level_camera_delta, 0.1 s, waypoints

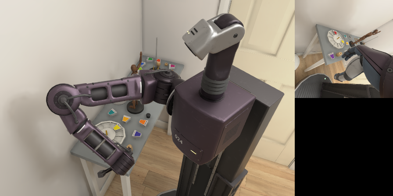R -93 839 502, 11 99 3, -24 -1 97, 52, tips 13 7 105, 20 72 105, 5 72 105, -9 34 55, -18 32 50. Base. Camera 1042, 0 69 72, 100 0 0

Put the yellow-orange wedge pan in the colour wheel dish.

R486550584498537502501t500500500i500501500m500500500r500500500l500500500 B500500500
